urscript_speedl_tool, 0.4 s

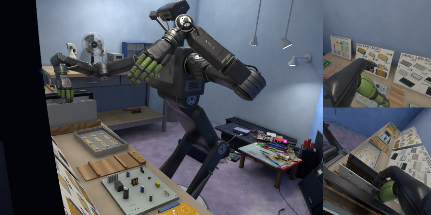R -474 358 1234, -5 100 6, 57 8 -82, 12, tips 15 33 125, 24 60 125, 6 60 125, -10 40 66, -22 39 59. L -70 126 795, -53 84 15, 25 -1 97, 96, tips 15 12 123, 21 -106 124, 4 -106 125, -13 -107 122, -28 -104 102. Base. Camera 513, 1 29 96, 100 -5 0

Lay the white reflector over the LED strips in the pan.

speedl(in_tool([-0.002, 0.001, 0.017, 0.01, 0.01, 0.00]), a=5) # right
rq_move(224) # right
set_thumb([0.000, 0.000, 0.000]) # right
set_index([0.000, 0.000, 0.000]) # right
set_middle([0.000, 0.000, 0.000]) # right
set_ring([0.000, 0.000, 0.000]) # right
set_little([0.000, 0.000, 0.000]) # right
speedl(in_tool([0.000, 0.000, 0.000, 0.00, 0.00, 0.00]), a=5) # left
rq_move(0) # left
set_thumb([0.000, 0.000, 0.000]) # left
set_index([0.000, 0.000, 0.000]) # left
set_middle([0.000, 0.000, 0.000]) # left
set_ring([0.000, 0.000, 0.000]) # left
set_little([0.000, 0.000, 0.000]) # left
set_base([0.000, 0.000, 0.000])
